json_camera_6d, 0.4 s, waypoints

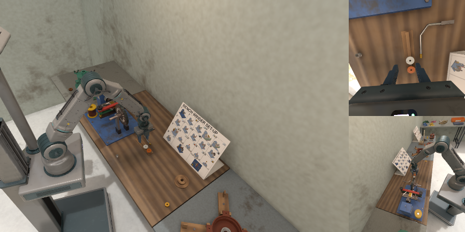R -201 150 1461, -9 73 68, 80 -35 49, 45. Base. Camera 2033, 9 -73 -68
{"arm": {"position": [-0.201, 0.150, 1.461], "rotation": [-0.596, -0.587, 0.549, 0.798, -0.353, 0.489], "gripper": 0.045}, "base": [0.000, 0.000, 0.000]}

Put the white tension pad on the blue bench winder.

{"arm": {"position": [-0.187, 0.170, 1.480], "rotation": [-0.617, -0.575, 0.537, 0.782, -0.372, 0.501], "gripper": 0.045}, "base": [0.000, 0.000, 0.000]}
